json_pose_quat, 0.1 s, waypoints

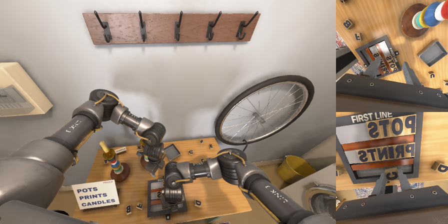R 283 24 50, -1 0 -100, 41 -91 0, 33. L 394 130 169, 1 0 -100, 95 -31 1, 60. Base. Camera 133 17 827, 75 15 -65, 19 -98 0
{"right": {"position": [0.283, 0.024, 0.050], "rotation": [0.001, 0.978, 0.211, -0.004], "gripper": 0.033}, "left": {"position": [0.394, 0.130, 0.169], "rotation": [0.004, 0.811, 0.586, 0.001], "gripper": 0.060}, "base": [0.000, 0.000, 0.000]}

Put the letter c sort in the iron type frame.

{"right": {"position": [0.282, 0.026, 0.050], "rotation": [0.001, 0.988, 0.155, -0.004], "gripper": 0.000}}
